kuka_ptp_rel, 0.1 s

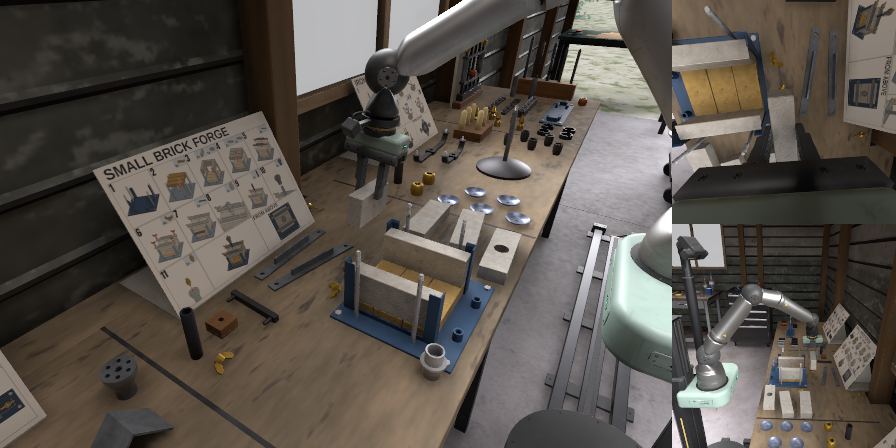R joints -2 33 20 92 -13 52 -61, 588 167 183, 9 4 -100, 100 -5 9, 32. Torso joints 516. Base. Camera 246 837 556, 45 -72 -52, -85 -53 0

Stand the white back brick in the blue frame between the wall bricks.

PTP_REL {A1 -0.99, A2 -0.84, A3 0.68, A4 0.83, A5 0.75, A6 1.06, A7 1.04}
GRIP(22.7)
